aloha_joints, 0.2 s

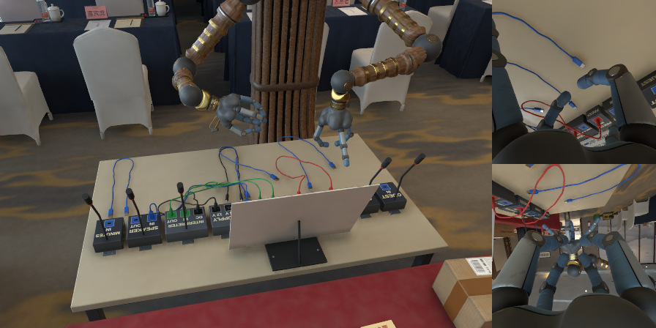R joints 96 42 -89 107 107 -86 -113, 530 -292 224, 10 90 -42, -59 40 70, 38, tips 0 -29 179, 28 0 178, 0 29 179, -29 0 179. L joints 27 70 -101 103 68 -85 -11, 590 -1 110, -1 0 -100, 0 100 0, 24, tips 0 21 163, 146 0 158, 0 -22 163, -146 0 157. Torso joints 384. Base. Camera 1772 -589 965, -79 15 -60, 19 98 0
[0.472, 1.218, -1.759, 1.794, 1.187, -1.476, -0.197, 0.12, 0.000, 0.021, 0.163, 0.146, 0.000, 0.158, 0.000, -0.022, 0.163, -0.146, 0.000, 0.157, 1.680, 0.738, -1.546, 1.863, 1.863, -1.506, -1.967, 0.19, 0.000, -0.029, 0.179, 0.028, 0.000, 0.178, 0.000, 0.029, 0.179, -0.029, 0.000, 0.179, 0.384, 0.000, 0.000, 0.000]

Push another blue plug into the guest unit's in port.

[0.456, 1.203, -1.789, 1.724, 1.163, -1.421, -0.266, 0.12, 0.000, 0.022, 0.163, 0.146, 0.000, 0.158, 0.000, -0.022, 0.163, -0.146, 0.000, 0.157, 1.681, 0.738, -1.546, 1.864, 1.864, -1.506, -1.966, 0.19, 0.000, -0.029, 0.179, 0.029, 0.000, 0.178, 0.000, 0.029, 0.179, -0.028, 0.000, 0.179, 0.384, 0.000, 0.000, 0.000]
